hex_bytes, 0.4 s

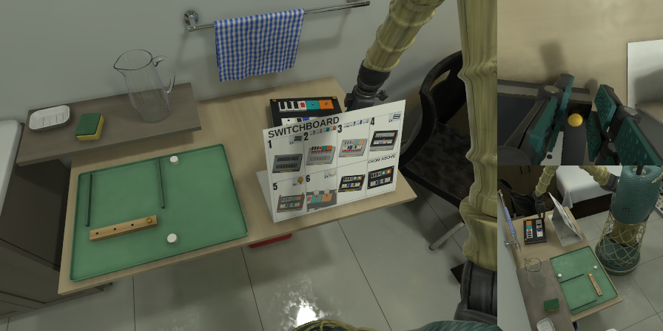R 364 734 680, -1 100 -1, -12 -1 -99, 26. Base. Camera 800, 0 82 57, 100 0 0

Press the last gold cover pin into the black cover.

79981B7527FD8007C7C55800800800
